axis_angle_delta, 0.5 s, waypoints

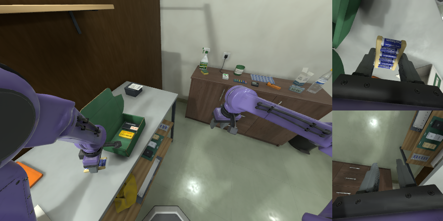R 480 -254 182, 21 0 -98, 0 100 0, 39. L 327 321 96, -7 31 -95, -98 -21 0, 51. Base. Head 0 44. Camera 132 0 620, 72 0 -69, 0 -100 0

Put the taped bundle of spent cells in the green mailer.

right position: 0.0 0.0 0.0
left position: 10.2 -5.4 1.8; rotation: -0.02 -0.01 -1.00 18.9; gripper: 4.0
base: 0.0 0.0 0.0
